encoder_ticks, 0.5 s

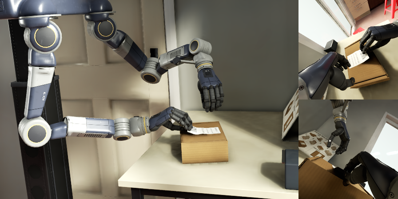R joints -43 -8 -2 84 -124 -36 126, 469 34 95, 83 23 -50, 49 13 86, 0, tips 15 39 124, 21 50 125, 5 52 125, -13 47 122, -27 49 109. L joints 43 49 -63 86 67 -78 -36, 516 133 142, 0 0 -100, -45 89 0, 36, tips 15 -22 124, 21 -73 125, 4 -73 126, -12 -73 122, -28 -75 109. Torso joints 588. Base. Camera 817 -1288 498, -34 92 -21, 94 33 -7
1560,1955,2026,3006,637,1640,3478,0,15,39,124,21,50,125,5,52,125,-13,47,122,-27,49,109,2540,2607,1334,3031,2811,1163,1633,36,15,-22,124,21,-73,125,4,-73,126,-12,-73,122,-28,-75,109,588,0,0,2048

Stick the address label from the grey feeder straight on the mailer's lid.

1561,1955,2025,3009,641,1642,3474,0,17,47,121,21,44,122,5,49,124,-12,45,121,-27,49,109,2406,2600,1312,2961,2753,1260,1699,36,15,-21,124,21,-73,125,4,-73,126,-13,-73,122,-27,-76,109,587,0,0,2048
